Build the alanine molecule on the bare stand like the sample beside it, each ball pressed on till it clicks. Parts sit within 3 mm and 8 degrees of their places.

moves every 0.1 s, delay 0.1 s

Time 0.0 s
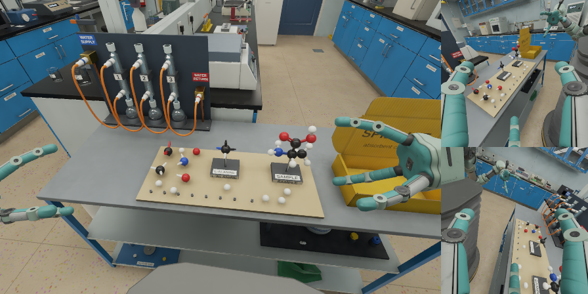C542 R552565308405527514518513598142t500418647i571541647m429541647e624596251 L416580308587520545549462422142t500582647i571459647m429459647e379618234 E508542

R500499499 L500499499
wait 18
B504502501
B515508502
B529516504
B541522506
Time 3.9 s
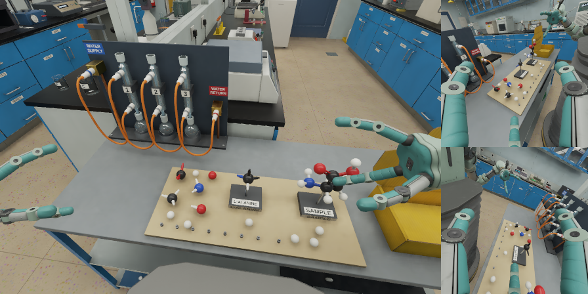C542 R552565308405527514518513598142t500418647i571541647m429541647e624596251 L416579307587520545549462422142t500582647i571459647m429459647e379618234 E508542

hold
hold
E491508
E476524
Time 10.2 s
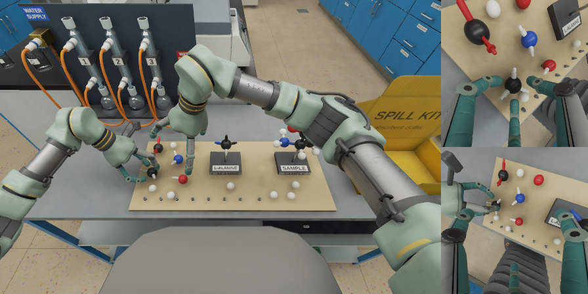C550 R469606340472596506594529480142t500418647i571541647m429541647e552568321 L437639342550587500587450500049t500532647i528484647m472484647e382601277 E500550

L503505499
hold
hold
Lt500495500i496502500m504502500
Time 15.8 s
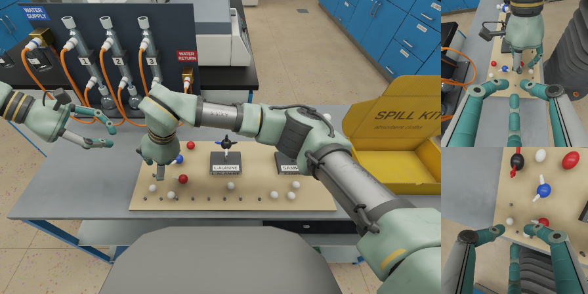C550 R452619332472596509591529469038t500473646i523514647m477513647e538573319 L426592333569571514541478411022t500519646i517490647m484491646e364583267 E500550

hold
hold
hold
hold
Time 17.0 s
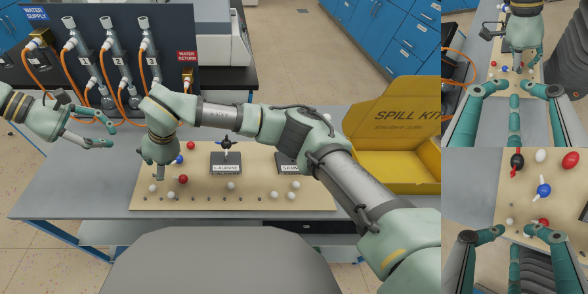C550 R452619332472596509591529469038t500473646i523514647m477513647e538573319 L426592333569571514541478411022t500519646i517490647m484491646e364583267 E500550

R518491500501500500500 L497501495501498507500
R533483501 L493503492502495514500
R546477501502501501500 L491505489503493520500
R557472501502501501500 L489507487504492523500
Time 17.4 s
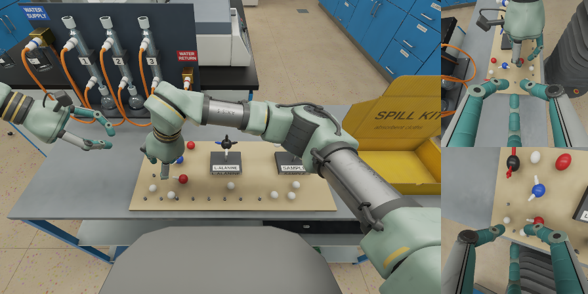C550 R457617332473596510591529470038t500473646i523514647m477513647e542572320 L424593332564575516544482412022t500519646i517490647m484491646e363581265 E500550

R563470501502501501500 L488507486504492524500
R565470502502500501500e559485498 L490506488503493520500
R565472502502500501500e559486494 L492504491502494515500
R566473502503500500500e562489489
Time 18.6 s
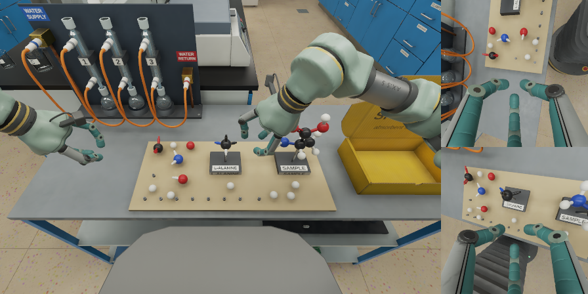C550 R521594335470593519589535470038t500473646i523514647m477514647e603560305 L418597328533591527556504418022t500519646i517490647m484491646e358572262 E500550

R571497502502501501500
R571500502502501501500
R571502502503501500500
R570504502503501500500
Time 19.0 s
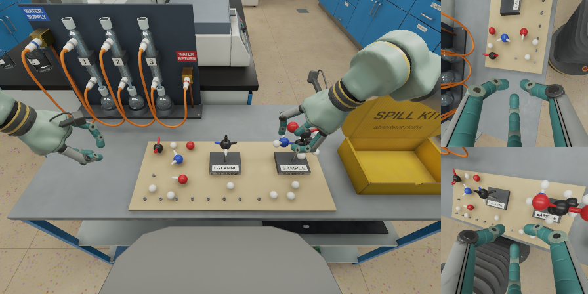C550 R544593336469592522588537471038t500473646i523514647m477514647e621558288 L418597328533591527556504418022t500519646i517490647m484491646e358572262 E500550

R570505502503501501500
R568507503503501501500
R563507502
R551506502502501500500
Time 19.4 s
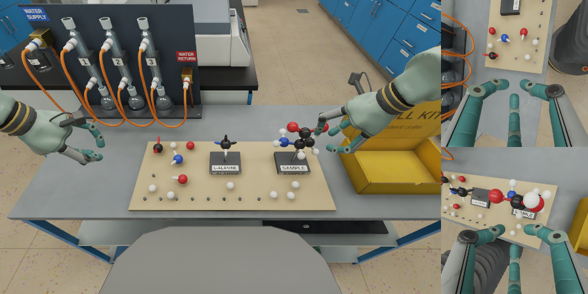C550 R568595337468591526588539471038t500473646i523514647m477514647e632557271 L418597328533591527556504418022t500519646i517490647m484491646e358573263 E500550

R537504501
R520502500
hold
R502499499
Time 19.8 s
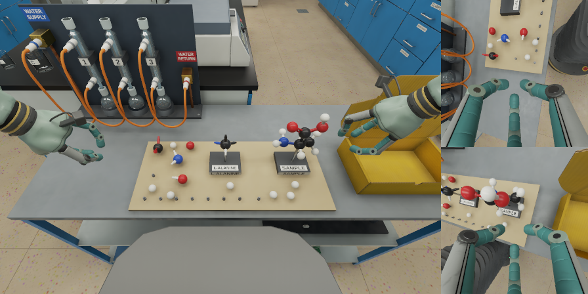C550 R582597338468591527587540471038t500473646i523514647m477514647e635556262 L417597328533591527556504418022t500519646i517490647m484491646e358573263 E500550

hold
R500499499501500500500
hold
hold
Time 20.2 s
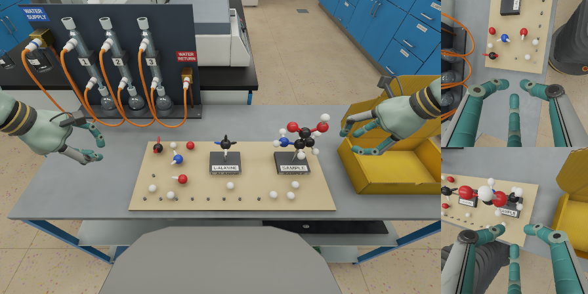C550 R583597338468591528587539471038t500473646i523514647m477514647e636555261 L418597328533591527556504418022t500519646i517490647m484491646e358573263 E500550

hold
hold
hold
R499499499 L499500499
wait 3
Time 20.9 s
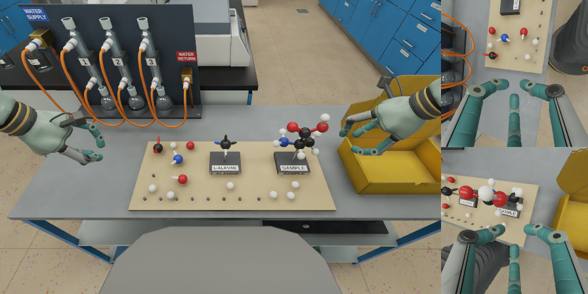C550 R582597338468591528587540471038t500473646i523514647m477514647e636556261 L417597328533591527556504418022t500519646i517490647m484491646e358573263 E500550

R495492504
R490485509
R481473519
R473465527
R466459535
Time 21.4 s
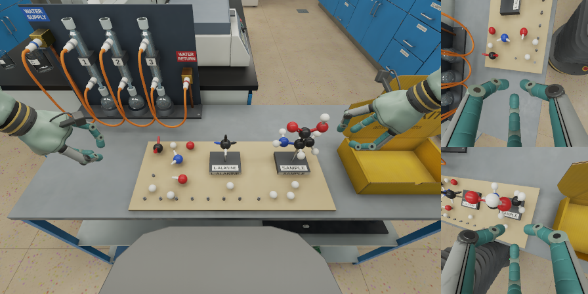C550 R580593341468590528587540471038t500473646i523514647m477514647e634555266 L417597328533591527556504418022t500519646i517490647m484491646e358573263 E500550

R462458540
R458463543
R456471545
R454483547500500500500
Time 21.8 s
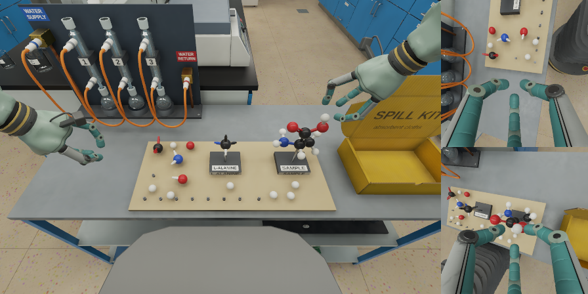C550 R568580354468591528587540471038t500473646i523514647m477514647e625552283 L417597328533591527556504418022t500519646i517490647m484491646e358573262 E500550

R454494549
R454506548
R458514544
R466515535
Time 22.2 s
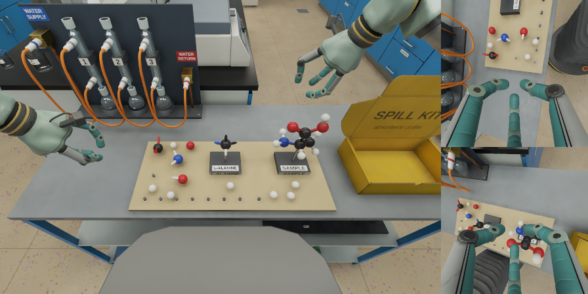C550 R553577371468591527587539471038t500473646i523514647m477514647e610548301 L417597328533591527556504418022t500519646i517490647m484491646e358573262 E500550

R477513524
R488507513
hold
R499500500500500500500 L501498498
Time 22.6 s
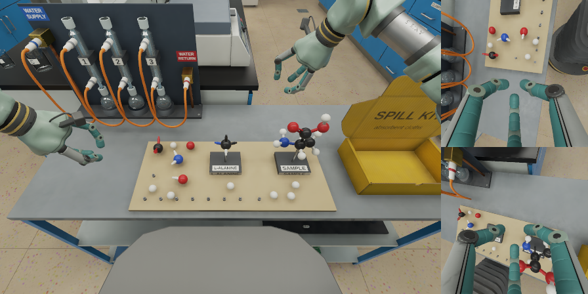C550 R543582381468591527587539471038t500473646i523514647m477514647e600550308 L417597328533591527556504418022t500519646i517490647m484491646e358572262 E500550

hold
hold
R501498499
R498497497
R492496494
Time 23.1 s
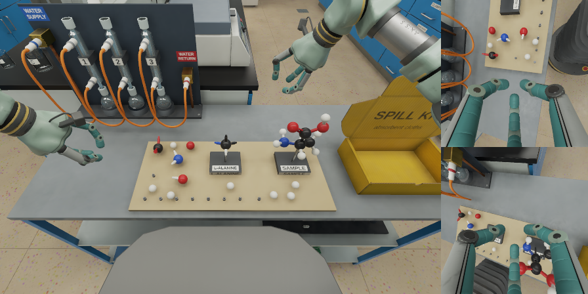C550 R543582381468591527587539471038t500473646i523514647m477514647e599550309 L417597328533591527556504418022t500519646i517490647m484491646e358572262 E500550

R480494490
R467491485e486502508
R457489481
R452488478
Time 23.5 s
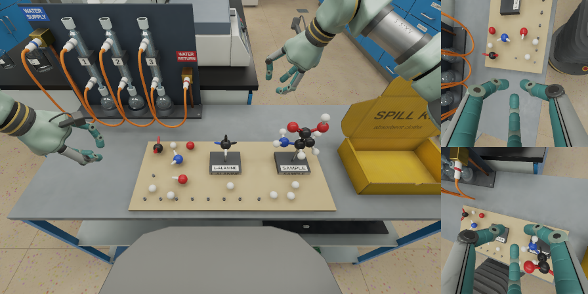C550 R533580377468591527587539471038t500473646i523514647m477514647e596550311 L417597328533591527556504418022t500519646i517490647m484491646e358572262 E500550

R456489480501500500500
R465491483
R478494489
R490496494
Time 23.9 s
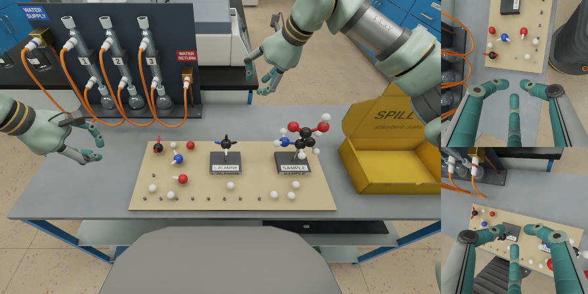C550 R521577372468591528587539472038t500473646i523514647m477514647e591548313 L417597328533591527556504418022t500519646i517490647m484491646e358572262 E500550

hold
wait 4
R502499498
hold
hold
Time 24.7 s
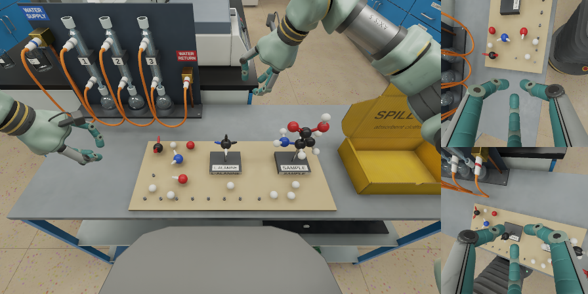C550 R520577371468591528587539472038t500473646i523514647m477514647e590548314 L417597328533591527556504418022t500519646i517490647m484491646e358572262 E500550

hold
hold
R503498490501501498500 L499490497t500509500i507496500m492496500
R504498479502502495500 L499481496t500513500i511494500m488493500
R506499461503504489500 L501468493500501501500
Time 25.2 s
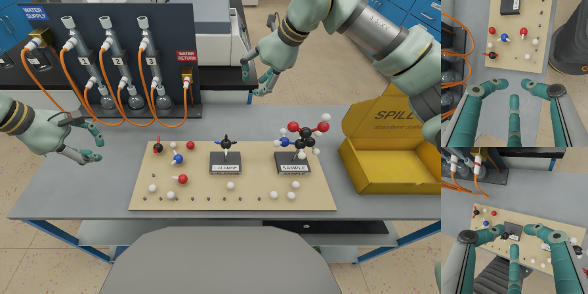C550 R520577370469591528588539471038t500473646i523514647m477514647e590548314 L417596327533591526556503418031t500524647i520488647m480489646e358572262 E500550

R508503446504506485500 L508462490500502501500
R509511436505508482500 L524468487500504501500e509493526
R510520432506508481500e501487499 L541480486500506501500e517502537
R509528436506508481500e494492503 L558493485500509503500e526509549
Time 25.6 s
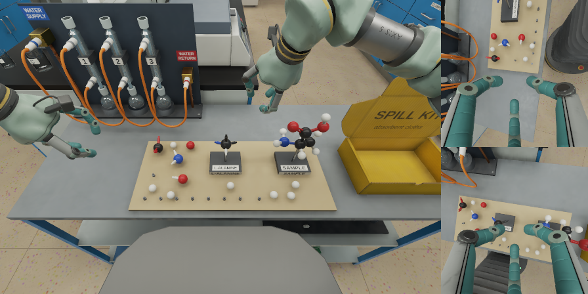C550 R522579353487593535591525467038t500473646i523514647m477514647e594544312 L421585325533591526554504416048t500532646i527484647m472484646e358567266 E500550

R509533442505507483500e487492506 L567501486500511504500e534509557
R507530455503506487500e485489507 L572505487501513506500e543505564
R505523467502504491500 L573508489502515508500e550500566
R503513481501502495500 L573511494504517513500e558492569
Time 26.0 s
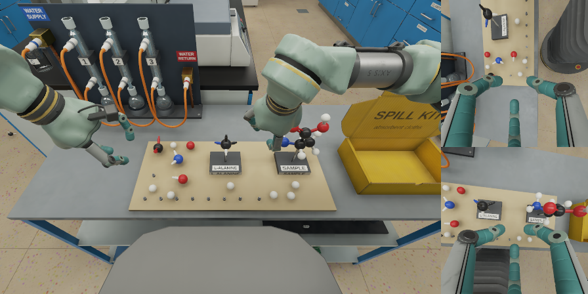C550 R525589335508591540591510460038t500473646i523514647m477514647e592540313 L443586320531592522543507410048t500532646i528484647m472484646e368570283 E500550

L569514501506519517500e561480565
L557520514509521522500e557468555
L542525527512521526500e549458543
L521528539514520528500e538452530
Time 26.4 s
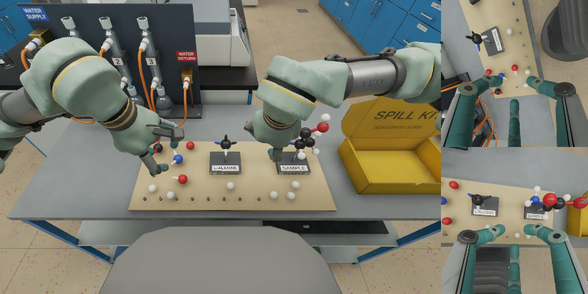C550 R526592332511591541591507459038t500473646i523514647m477514647e589539314 L464592322517596524519520404049t500532646i528484647m472484646e388564305 E500550

L503528545515517528500e527451520
L491522541513513523500e516458510
L487515531509509517500e510469505
L490508517505505510500e505483502
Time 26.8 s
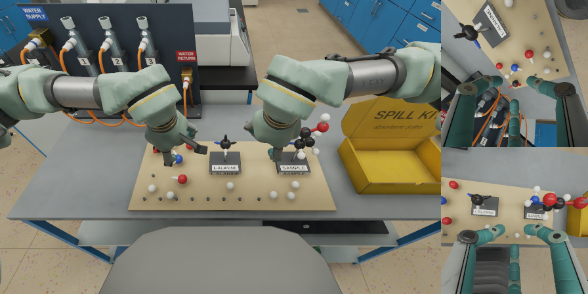C550 R526591332511591541591507459038t500473646i523514647m477514647e589538314 L465600338492592539490538408049t500532646i528484647m472484646e399545314 E500550

Le503493501
hold
L500500499
hold
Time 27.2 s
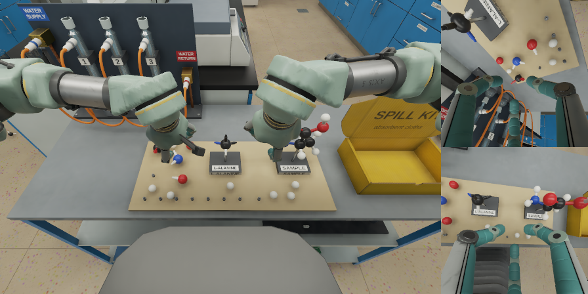C550 R526592332511591541591507459038t500473646i523514647m477514647e589539314 L463602340489591541487539409049t500532646i528484647m472484646e400543314 E500550

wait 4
R499499499
hold
hold
hold
E501499
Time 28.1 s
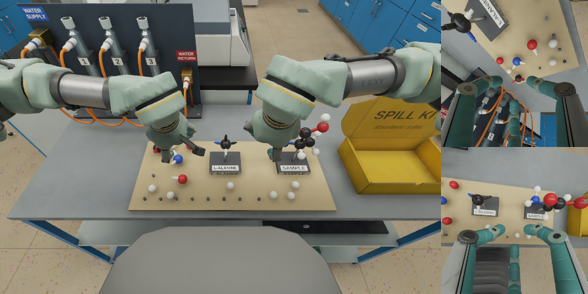C550 R526592332511591541591507459038t500473646i523514647m477514647e589539314 L463602340489591541487539409049t500532646i528484647m472484646e400544314 E500550

E515496
E542488
E577479
E610470
E633464
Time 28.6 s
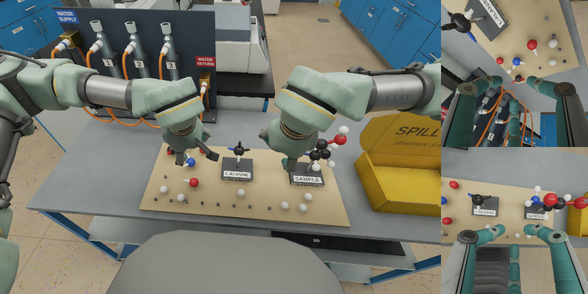C548 R539593326516591539585507448038t500473646i523514647m477514647e599540300 L478603342494591542475539411049t500532646i528484647m472484646e412544325 E507548

E642461
E635463
E614469
E580479
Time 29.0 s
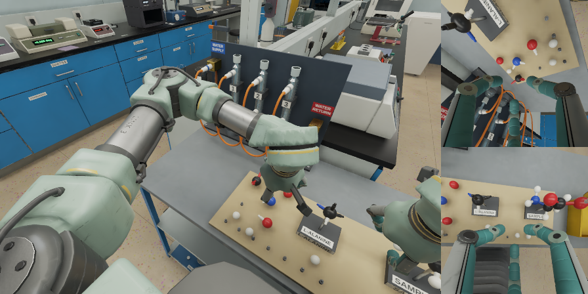C539 R584596287534591525545507411038t500473646i523514647m477514647e621543233 L541606332517591539432539438049t500532646i528484647m472484646e476548352 E539539

hold
hold
hold
hold
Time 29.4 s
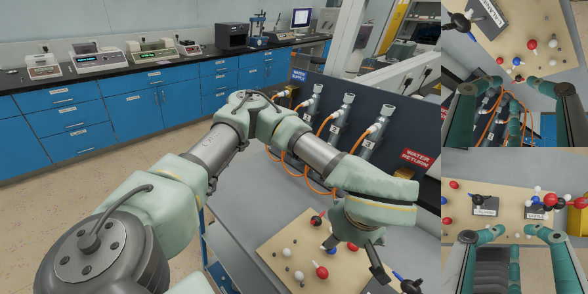C535 R597598260539591515519507402038t500473646i523514647m477514647e619545198 L568608315527591532418539458049t500532646i528484647m472484646e510550352 E555535

hold
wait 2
B500501500
B500504500
B500510501
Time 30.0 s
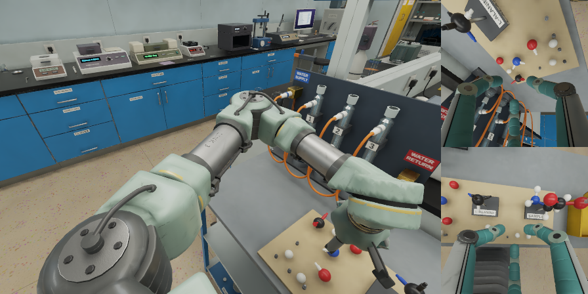C535 R597598259539591514519507402038t500473646i523514647m477514647e618545197 L568608315527591532418539459049t500532646i528484647m472484646e511550352 E555535

B500515502
B500521502
B500526502
B500531503
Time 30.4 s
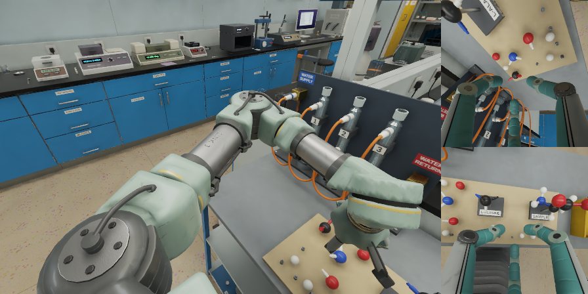C535 R597598259539591515519508402038t500473646i523514647m477514647e619545196 L568608315527591532418539459049t500532646i528484647m472484646e511550351 E555535

B500535504
B500540504
B500545504
B500549504
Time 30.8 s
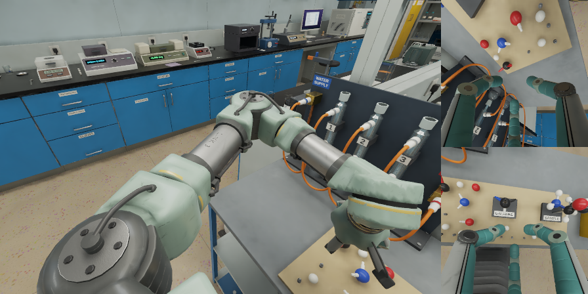C535 R597598259539591515519508402038t500473646i523514647m477514647e619545195 L568608315527591532418539459049t500532646i528484647m472484646e512550350 E555535

B501553505
B501556506
B500560506
B500563506
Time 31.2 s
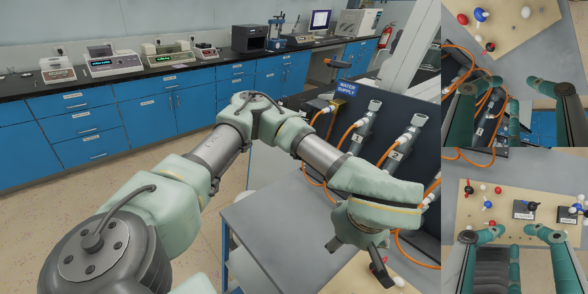C535 R597598259539591514519508402038t500473646i523514647m477514647e620545194 L568608315527591532418539459049t500532646i528484647m472484646e513550349 E555535

B500567506
B500569507
B500571507
B500573507
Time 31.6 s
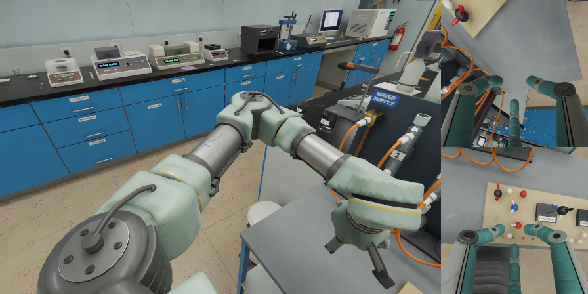C535 R597598259539591514519508402038t500473646i523514647m477514647e620545194 L568608315527591532418539459049t500532646i528484647m472484646e513550349 E555535

B500575507
B500576507
B500577507
B500577507
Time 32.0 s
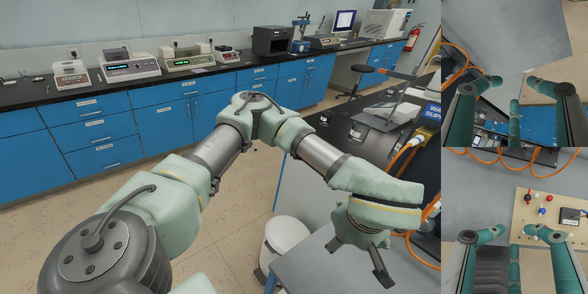C535 R597598259539591514519507402038t500473646i523514647m477514647e620545193 L568608314527591532418539459049t500532646i528484647m472484646e514550348 E555535

B500577508
B500577508
B500576507
B500575507
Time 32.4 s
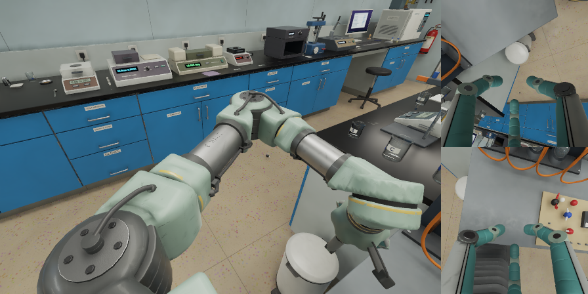C535 R597598259539591514519507402038t500473646i523514647m477514647e620545193 L568608314527591532418539459049t500532646i528484647m472484646e514550348 E555535

B500574507
B500572507
B500570506
B500568507
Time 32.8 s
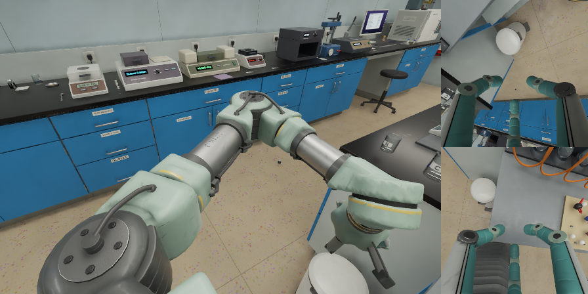C535 R597598259540591514519507402038t500473646i523514647m477514647e621545193 L568608314527591532418539459049t500532646i528484647m472484646e514550348 E555535

B501565506
B501561506
B500558505
B500555506
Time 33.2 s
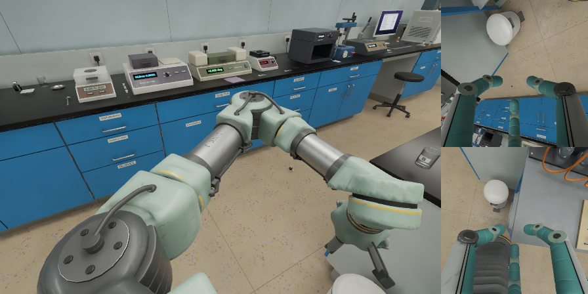C535 R597598259540591514519507402038t500473646i523514647m477514647e620545193 L568608314527591532418539459049t500532646i528484647m472484646e513550349 E555535

B500551505
B500546505
B500542504
B500538503
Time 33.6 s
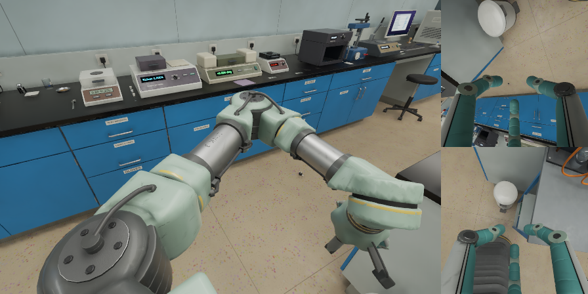C535 R597598259540591514519507402038t500473646i523514647m477514647e620545194 L568608314527591532418539459049t500532646i528484647m472484646e513550349 E555535

B500533503
B500527503
B500522502
B500518501
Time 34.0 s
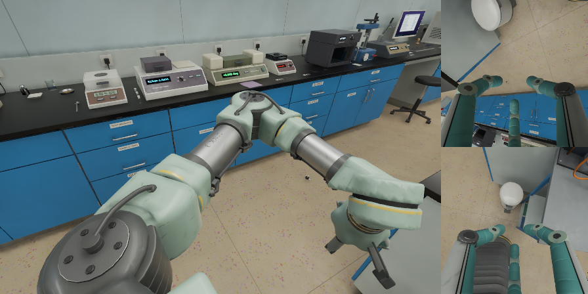C535 R597598259540591514519507402038t500473646i523514647m477514647e620545195 L568608314527591532418539459049t500532646i528484647m472484646e512550350 E555535

B500513501
B500507501
B501503500
B503503500
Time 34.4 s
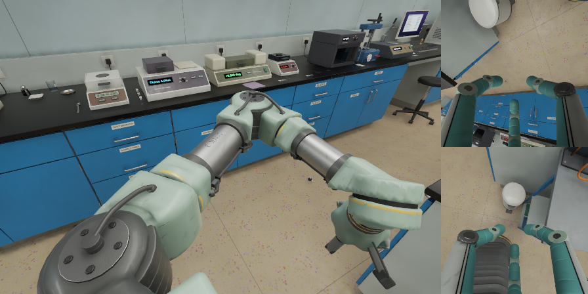C535 R597598259540591514519507402038t500473646i523514647m477514647e619545196 L568608314527591532418539459049t500532646i528484647m472484646e512550351 E555535

B507507501
B512513502
B516519503
B520523504
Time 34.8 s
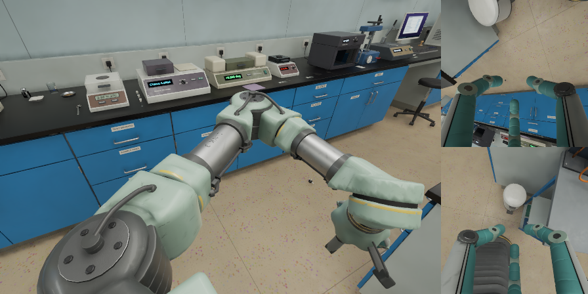C535 R597598260539591515519508402038t500473646i523514647m477514647e618545197 L568608315527591533418539459049t500532646i528484647m472484646e511550352 E555535

B524527504
B528531505
B531536505
B534539506
